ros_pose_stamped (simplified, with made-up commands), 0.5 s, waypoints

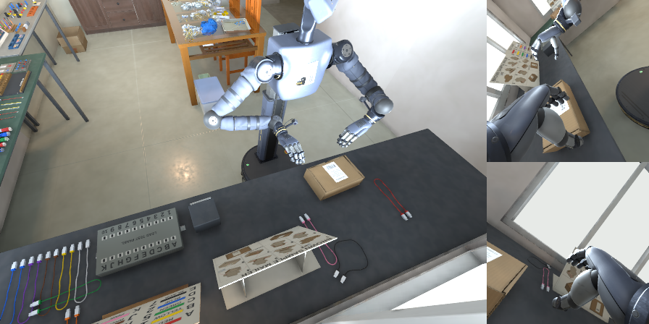R 439 -192 181, 71 1 -71, 71 0 71, 80, tips 15 0 125, 21 94 126, 4 94 125, -12 95 122, -28 95 107. L 422 124 178, 0 0 -100, -1 100 0, 80, tips 15 1 125, 21 -94 125, 4 -94 125, -12 -95 121, -27 -93 107. Base. Camera 929 -693 1012, -55 25 -80, 39 92 2
right_pose: {position: {x: 0.4393, y: -0.1923, z: 0.1810}, orientation: {x: 0.652, y: 0.654, z: 0.272, w: 0.269}}
right_gripper: {position: 0.0795}
right_thumb: {thumb_x: 0.0152, thumb_y: -0.0003, thumb_z: 0.1245}
right_index: {index_x: 0.0210, index_y: 0.0940, index_z: 0.1256}
right_middle: {middle_x: 0.0043, middle_y: 0.0944, middle_z: 0.1255}
right_ring: {ring_x: -0.0121, ring_y: 0.0948, ring_z: 0.1220}
right_little: {little_x: -0.0277, little_y: 0.0949, little_z: 0.1069}
left_pose: {position: {x: 0.4221, y: 0.1240, z: 0.1779}, orientation: {x: -0.003, y: 1.000, z: 0.002, w: 0.000}}
left_gripper: {position: 0.0803}
left_thumb: {thumb_x: 0.0146, thumb_y: 0.0011, thumb_z: 0.1246}
left_index: {index_x: 0.0208, index_y: -0.0944, index_z: 0.1253}
left_middle: {middle_x: 0.0040, middle_y: -0.0942, middle_z: 0.1254}
left_ring: {ring_x: -0.0123, ring_y: -0.0947, ring_z: 0.1215}
left_little: {little_x: -0.0273, little_y: -0.0929, little_z: 0.1073}
base: {forward: 0.0000, left: 0.0000, turn_left: 0.000}

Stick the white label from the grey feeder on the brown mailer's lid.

finished: true
